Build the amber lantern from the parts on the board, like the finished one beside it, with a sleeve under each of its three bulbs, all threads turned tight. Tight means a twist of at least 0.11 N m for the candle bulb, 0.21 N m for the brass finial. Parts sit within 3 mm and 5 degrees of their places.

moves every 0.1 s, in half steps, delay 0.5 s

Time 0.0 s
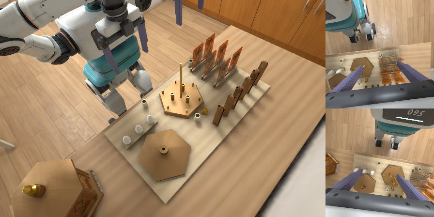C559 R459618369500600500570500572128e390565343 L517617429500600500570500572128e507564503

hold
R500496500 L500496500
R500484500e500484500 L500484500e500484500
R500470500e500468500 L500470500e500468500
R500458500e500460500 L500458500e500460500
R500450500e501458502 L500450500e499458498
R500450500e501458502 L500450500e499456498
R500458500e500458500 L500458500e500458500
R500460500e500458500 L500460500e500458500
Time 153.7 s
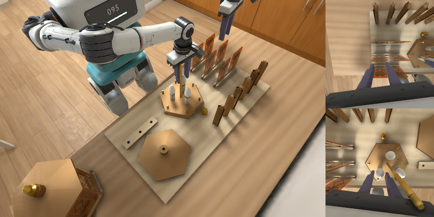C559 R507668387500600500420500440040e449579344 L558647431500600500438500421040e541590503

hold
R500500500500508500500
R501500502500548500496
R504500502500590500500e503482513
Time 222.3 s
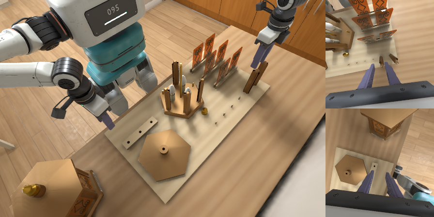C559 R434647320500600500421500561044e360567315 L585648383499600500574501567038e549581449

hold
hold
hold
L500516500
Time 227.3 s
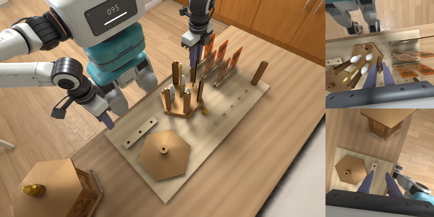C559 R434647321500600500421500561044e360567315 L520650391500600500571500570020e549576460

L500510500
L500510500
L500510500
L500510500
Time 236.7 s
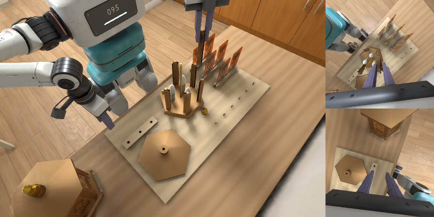C559 R434647321500600500421500561044e360567315 L521614385501600500600499507020e544562455

L437586494501516502500
L461588494501510502500
L479582497e500530473
L492560499498502501500e502520487
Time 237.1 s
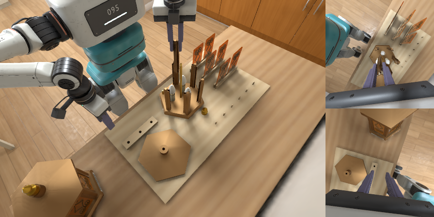C559 R434647321500600500421500561044e360567315 L497622383501600500599500486020e541560444

L498536501
L500516500
hold
hold
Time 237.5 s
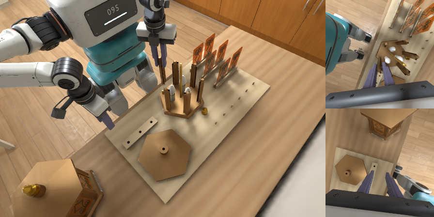C559 R434647320500600500421500561044e360567315 L484640381501600501597500474020e538566431

hold
hold
L502500499
L502504499
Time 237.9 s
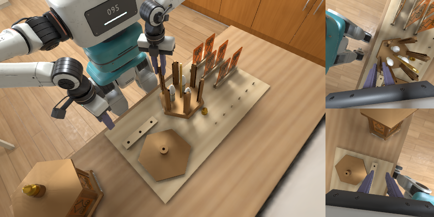C559 R434647321500600500421500561044e360567315 L482650381500600500596500473020e539569429

L500510500
L500510500
L500510500
L500510500
L500508500
L500508500
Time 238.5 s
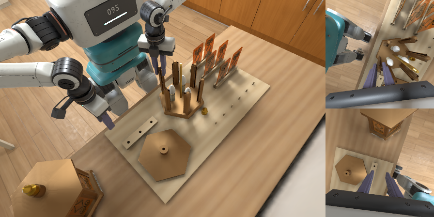C559 R434647321500600500421500561044e360567315 L483650381500600500596500473020e539570429

L500510500
L500510500
L500510500
L500510500
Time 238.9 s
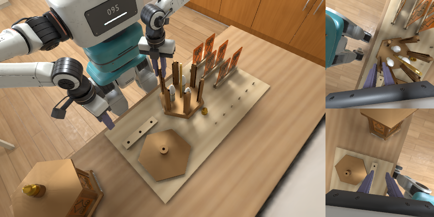C559 R434647321500600500421500561044e360567315 L483653381500600500596500473020e539571429

L500508500
L500508500
L500510500
L500510500
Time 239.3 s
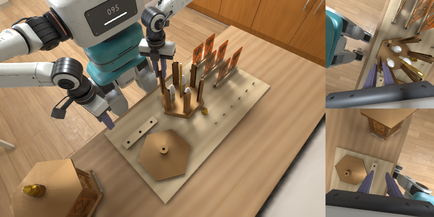C559 R434647321500600500421500561044e360567315 L483655381500600500596500473020e539572428

L500508500
L500508500
L500508500
hold
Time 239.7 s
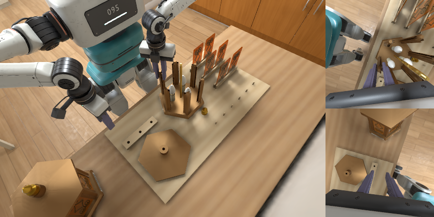C559 R434647321500600500421500561044e360567315 L483657381500600500596500473020e539573428

hold
L500500500500500500518
hold
hold
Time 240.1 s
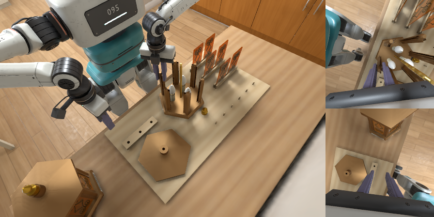C559 R434647321500600500421500561044e360567315 L483659381500600500596500473020e539574427

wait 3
L500498500
L500480500
L500460500
L501440502
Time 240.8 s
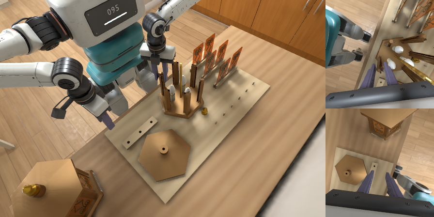C559 R434647321500600500421500561044e360567315 L483659381500600500596500473038e539575427

L508428503500502500500e500462524
L532438515500508500500e513472545
L558458529500514500500e527492567
L579476542501518502500e535510586
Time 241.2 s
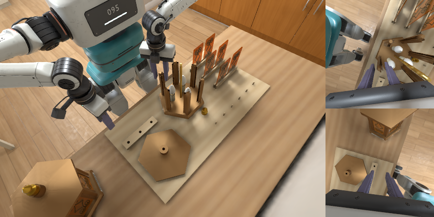C559 R434647321500600500421500561044e360567315 L483656381500600500596500473038e539574427

L592488547500522500500e534518597
L595496548502524499500
L596502549502524499500
L597506548502524499500
